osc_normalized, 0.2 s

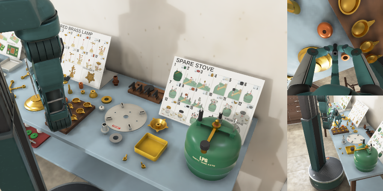R 60 349 38, 0 0 -100, -40 -92 0, 13, tips 0 -15 153, 13 7 153, -13 7 153. Base. Camera 113 -849 928, 27 75 -61, 94 -34 0

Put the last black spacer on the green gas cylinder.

[-0.001, -0.001, 0.008, 0.000, 0.000, 0.000, 1.00, 0.000, 0.026, -0.015, -0.033, -0.020, -0.019, 0.037, -0.017, -0.018, 0.000, 0.000, 0.000]
